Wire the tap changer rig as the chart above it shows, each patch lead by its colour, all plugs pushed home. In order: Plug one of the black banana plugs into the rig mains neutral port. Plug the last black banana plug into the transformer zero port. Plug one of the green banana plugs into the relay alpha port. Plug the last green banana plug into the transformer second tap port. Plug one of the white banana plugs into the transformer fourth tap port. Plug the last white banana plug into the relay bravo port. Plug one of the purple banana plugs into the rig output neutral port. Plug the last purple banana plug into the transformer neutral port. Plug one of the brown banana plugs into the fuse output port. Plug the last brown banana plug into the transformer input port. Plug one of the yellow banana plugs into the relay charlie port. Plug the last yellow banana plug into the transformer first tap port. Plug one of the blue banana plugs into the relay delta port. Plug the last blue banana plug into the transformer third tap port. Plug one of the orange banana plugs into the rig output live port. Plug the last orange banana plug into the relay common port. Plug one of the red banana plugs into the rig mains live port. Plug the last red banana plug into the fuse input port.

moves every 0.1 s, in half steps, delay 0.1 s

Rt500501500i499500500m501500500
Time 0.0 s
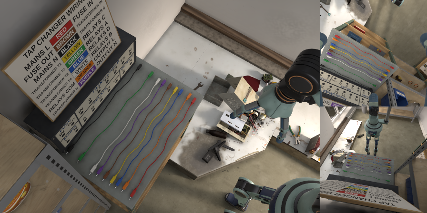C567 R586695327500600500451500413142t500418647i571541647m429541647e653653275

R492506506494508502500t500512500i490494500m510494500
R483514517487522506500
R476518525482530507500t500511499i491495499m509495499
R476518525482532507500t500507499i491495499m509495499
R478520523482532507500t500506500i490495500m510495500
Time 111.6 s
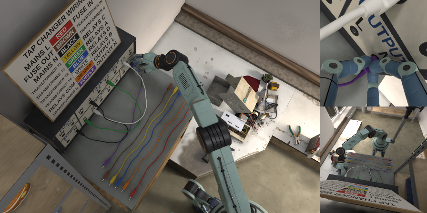C567 R492799428431566531520476595002t500487645i501500639m488505645e564748327

R502500497t500498500i502501500m498500500
R505500497t500500499i501500500m500499499
R509498495t500499499i502501500m499499499
R515492491t500497500i503501501m498500500
R521482489m498500500
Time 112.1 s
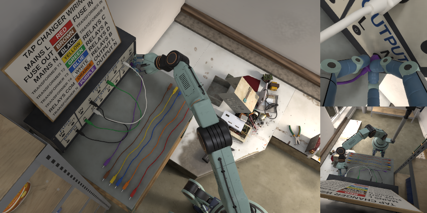C567 R493799427431566531520476595006t500485645i502501639m486507646e564746325

R530472485t500499500
R537460478500496500500t500499501i506504503m498501500
R543448475500492500500t500498501i509506505m498502500
R548434471500488500500i510506505
R550428465501484498500t500498501i508505504m499502501
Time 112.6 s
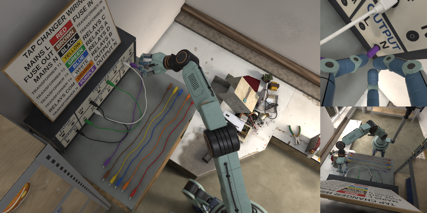C567 R502790422430565530518476595015t500482646i509505642m484508646e569738320

R546428455501480498500i505503503
R533438445501476498500i503502502m499501501
R508462435504470498500
R484486426504464498500
R469500423504462498500
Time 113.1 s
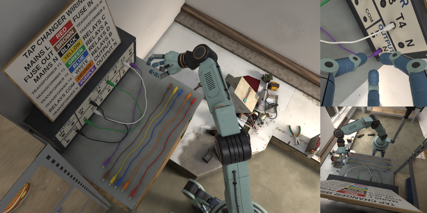C567 R511773408426565517498473596024t500480647i517510646m482510647e574729312

R465506422504462498500
R463508420503462500500
R464510423501464498500
R464508423502464497500
R464508423504464498500
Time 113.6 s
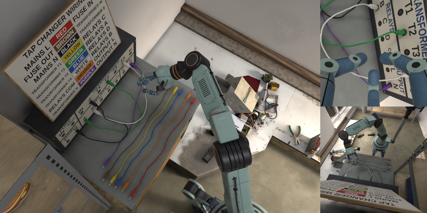C567 R502774386425566493466470589024t500480647i517510647m482510647e571726306

R465508422504462498500
R465508424504464498500
R464508423503464500500
R464508423503462500500
R467510428504464498500
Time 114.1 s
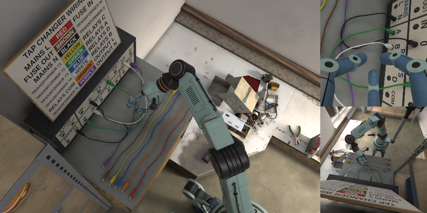C567 R492776364432568472438467571024t500480647i517510647m482510647e568725301

R467514431504464498500
R469516435503464500500
R468516440504464498500
R470518441504464498500
R473520443504464498500
